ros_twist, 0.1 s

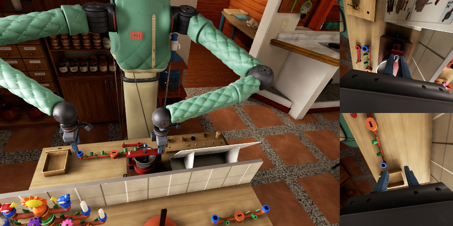R 560 -374 212, 0 0 -100, 100 0 0, 43. L 633 17 207, 0 0 -100, 100 0 0, 14. Base. Camera 1236 -127 975, -73 21 -65, 21 97 9

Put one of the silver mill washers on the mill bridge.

right_twist: {linear: {x: 0.000, y: 0.000, z: 0.000}, angular: {x: 0.00, y: 0.00, z: 0.00}}
right_gripper: {position: 0.043}
left_twist: {linear: {x: 0.006, y: 0.003, z: -0.015}, angular: {x: 0.00, y: 0.00, z: 0.00}}
left_gripper: {position: 0.009}
cmd_vel: {linear: {x: 0.000, y: 0.000}, angular: {z: 0.00}}
